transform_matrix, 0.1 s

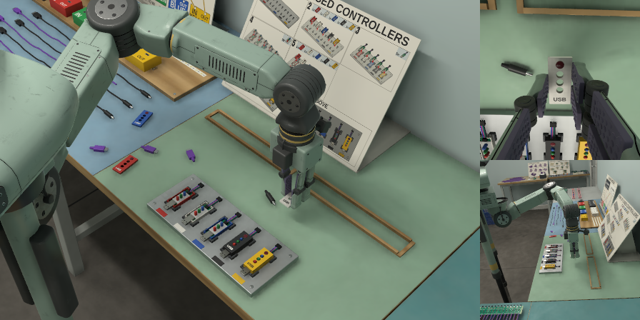R 552 -360 65, 1 -1 -100, -38 -92 1, 23. Base. Camera -309 -611 1006, 66 28 -69, 39 -92 0
matrix: 0.924 -0.383 0.010 0.552 -0.383 -0.924 -0.010 -0.360 0.013 0.005 -1.000 0.065; gripper: 0.023
base: 0.000 0.000 0.000

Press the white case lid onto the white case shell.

matrix: 0.923 -0.385 0.000 0.521 -0.385 -0.923 0.002 -0.297 -0.001 -0.002 -1.000 0.064; gripper: 0.013
